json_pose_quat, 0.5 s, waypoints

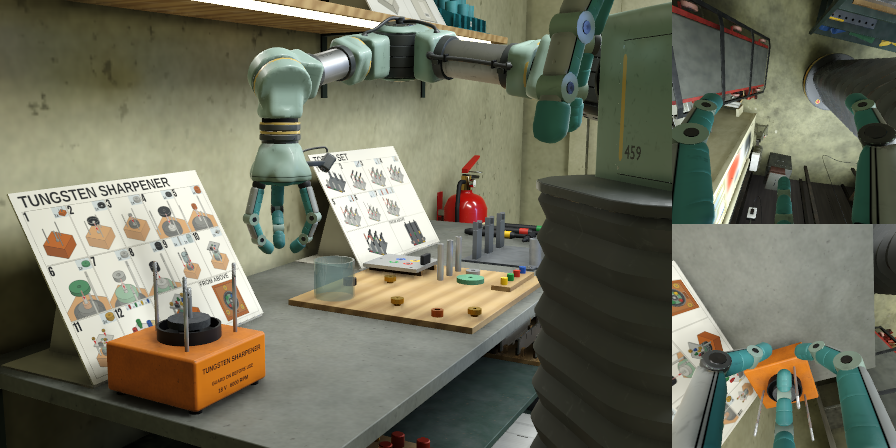R 492 -336 187, 1 0 -100, 0 100 0, 30, tips 0 -24 146, 20 11 145, -20 12 145. L 346 358 387, 0 0 -100, 0 -100 0, 142, tips 0 82 147, 71 -41 147, -71 -41 147. Base. Camera 604 796 397, -17 -97 -16, -99 17 0
{"right": {"position": [0.492, -0.336, 0.187], "rotation": [0.003, -0.001, 1.000, -0.002], "gripper": 0.030, "thumb": [0.000, -0.024, 0.146], "index": [0.020, 0.011, 0.145], "middle": [-0.020, 0.012, 0.145]}, "left": {"position": [0.346, 0.358, 0.387], "rotation": [0.001, 1.000, 0.000, -0.001], "gripper": 0.142, "thumb": [0.000, 0.082, 0.147], "index": [0.071, -0.041, 0.147], "middle": [-0.071, -0.041, 0.147]}, "base": [0.000, 0.000, 0.000]}

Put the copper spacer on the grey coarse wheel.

{"right": {"position": [0.304, -0.444, 0.142], "rotation": [0.000, 0.014, 1.000, 0.000], "gripper": 0.035, "thumb": [0.000, -0.026, 0.147], "index": [0.022, 0.013, 0.147], "middle": [-0.022, 0.012, 0.147]}, "left": {"position": [0.346, 0.357, 0.387]}}
